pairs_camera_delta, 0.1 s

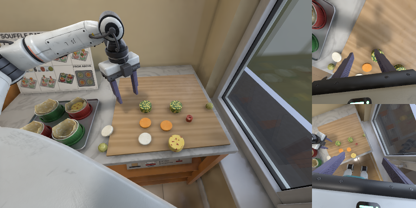R 163 -160 48, 14 40 91, 91 31 -28, 128. L -121 -36 516, 0 67 74, 73 -51 46, 71. Head 25 48. Camera 464, 0 -67 -74

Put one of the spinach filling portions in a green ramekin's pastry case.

R: position x=+0 y=+0 z=+0 rotation rx=+0.0 ry=-0.1 rz=+0.0 | L: position x=+51 y=-1 z=+1 rotation rx=+0.5 ry=+1.0 rz=+1.1 | head pan=-0.1 tilt=+0.0
